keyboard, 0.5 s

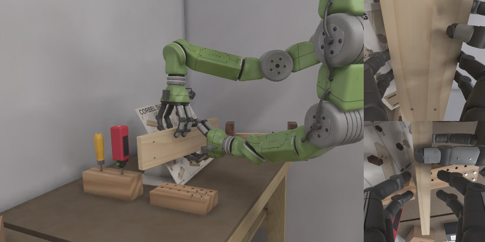R -35 227 1082, -9 99 -10, 75 0 -66, 39, tips 18 -28 147, 18 28 146, -18 28 147, -18 -28 147. L 19 265 1134, -75 0 66, 0 -100 0, 92, tips 18 54 147, 18 -54 146, -18 -54 147, -18 54 146. Base. Camera 420, -1 17 98, 100 4 0

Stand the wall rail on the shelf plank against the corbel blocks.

R> x11 thumb 0 8 1 index 0 -6 -1 middle 0 -7 0 ring 0 7 0 L> x15
